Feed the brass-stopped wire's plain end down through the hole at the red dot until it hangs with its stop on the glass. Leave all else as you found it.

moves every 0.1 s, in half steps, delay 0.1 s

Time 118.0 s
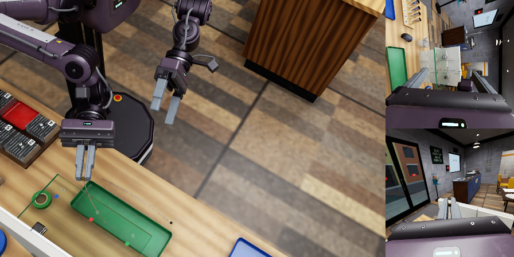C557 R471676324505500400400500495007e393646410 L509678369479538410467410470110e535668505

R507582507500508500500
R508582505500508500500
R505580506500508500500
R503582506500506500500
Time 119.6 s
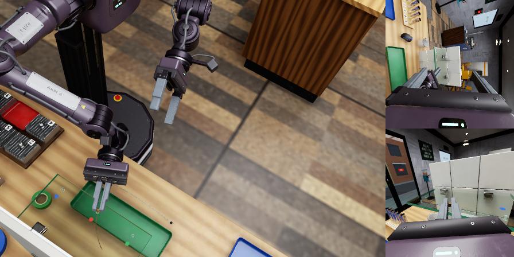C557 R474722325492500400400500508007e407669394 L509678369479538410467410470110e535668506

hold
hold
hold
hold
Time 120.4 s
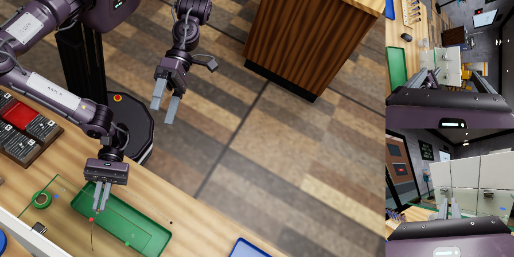C557 R475722325492500400400500508007e407670394 L509678369479538410467410470110e535668506

hold
hold
hold
R497492512500500500540
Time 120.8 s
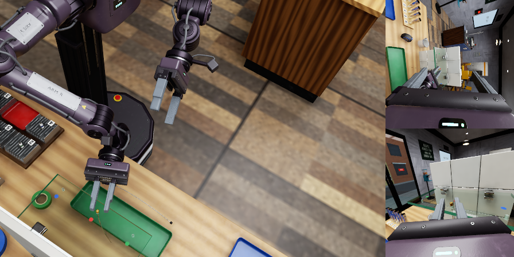C557 R475722325492500400400500508024e407670394 L509678369479538410467410470110e535668506

R497486534500500500540
R499478558498500500529
R501470580 L500498506
R503468587
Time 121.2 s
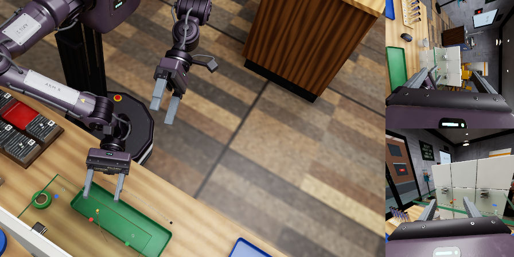C557 R475719334493500400400500507066e404672395 L509678369479538410467410470110e535668506

R502472574
R500480550
R498488524
R497496508500500500500
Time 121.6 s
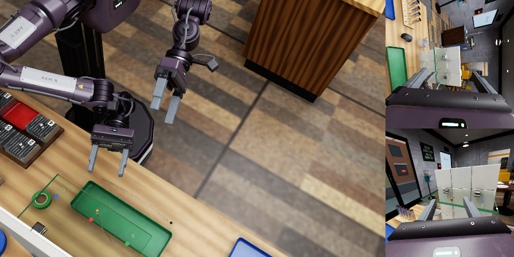C557 R476715347493500400400500507066e399680397 L509678369479538410467410470110e535668506

hold
hold
hold
hold
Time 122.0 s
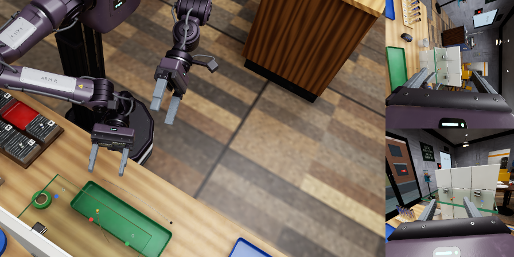C557 R476715347493500400400500507066e398681397 L509678369479538410467410470110e535668505

hold
hold
hold
hold
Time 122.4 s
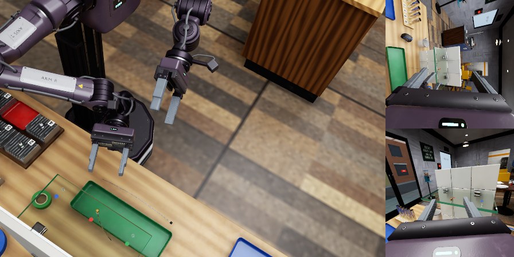C557 R476715347493500400400500507066e398681397 L509678369479538410467410470110e535668506

hold
hold
hold
hold
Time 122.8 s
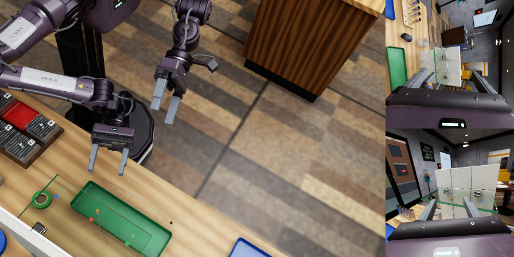C557 R476715347493500400400500507066e398681397 L509678369479538410467410470110e535668505

hold
hold
hold
hold
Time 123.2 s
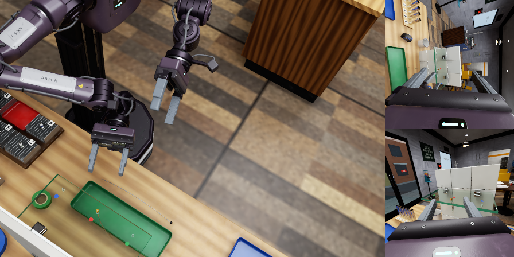C557 R476715347493500400400500507066e398681397 L509678369479538410467410470110e535668505

hold
hold
hold
hold
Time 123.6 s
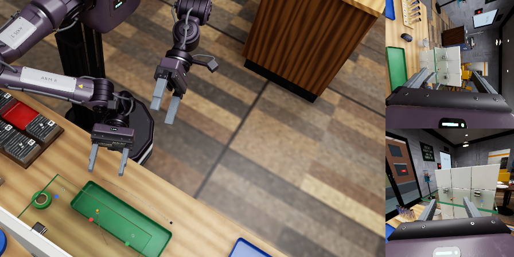C557 R476715347493500400400500507066e398681397 L509678369479538410467410470110e535668505

hold
hold
hold
hold
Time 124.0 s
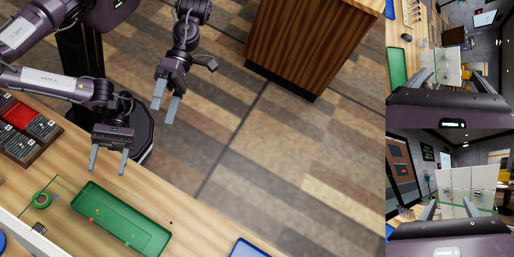C557 R476715347493500400400500507066e398681397 L509678369479538410467410470110e535668505

hold
hold
hold
hold
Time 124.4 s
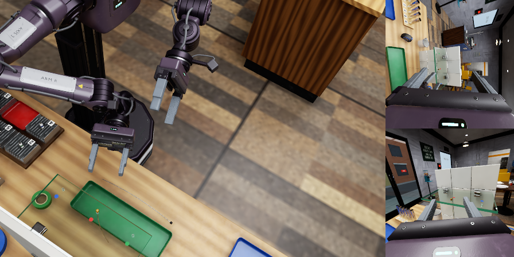C557 R476715347493500400400500507066e398681397 L509678369479538410467410470110e535668505

hold
hold
hold
hold
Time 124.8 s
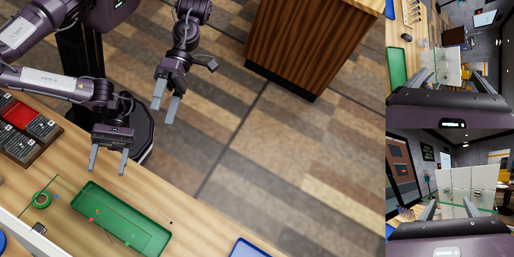C557 R476715347493500400400500507066e398681397 L509678369479538410467410470110e535668505

done
